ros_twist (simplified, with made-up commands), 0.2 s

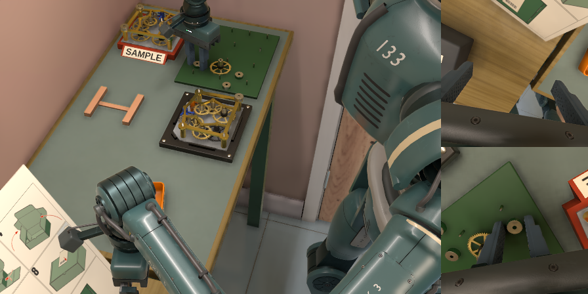R 406 -469 21, -2 2 -100, 82 -58 -3, 28. L 456 204 137, 0 0 -100, 0 -100 0, 110. Base. Camera 331 665 940, 1 -68 -73, -100 -3 1

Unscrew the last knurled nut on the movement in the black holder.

right_twist: {linear: {x: 0.002, y: 0.004, z: 0.018}, angular: {x: 0.00, y: 0.00, z: 0.00}}
right_gripper: {position: 0.029}
left_twist: {linear: {x: 0.000, y: 0.000, z: 0.000}, angular: {x: 0.00, y: 0.00, z: 0.00}}
left_gripper: {position: 0.110}
cmd_vel: {linear: {x: 0.000, y: 0.000}, angular: {z: 0.00}}
